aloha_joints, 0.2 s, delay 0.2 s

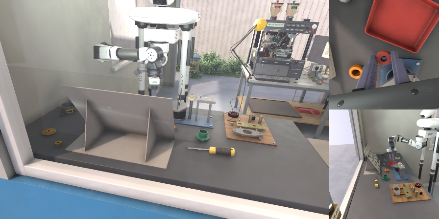R joints 52 97 -78 125 -78 96 -34, 618 76 124, 1 0 -100, -95 -32 0, 25. Torso joints 625. Base. Camera 1536 324 517, -89 -18 -43, -22 97 4
[0.900, 1.689, -1.367, 2.179, -1.363, 1.671, -0.595, 0.22, 0.625, 0.000, 0.000, 0.000]

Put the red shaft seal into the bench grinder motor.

[0.638, 1.761, -1.350, 2.211, -1.290, 1.629, -0.294, 0.08, 0.625, 0.000, 0.000, 0.000]
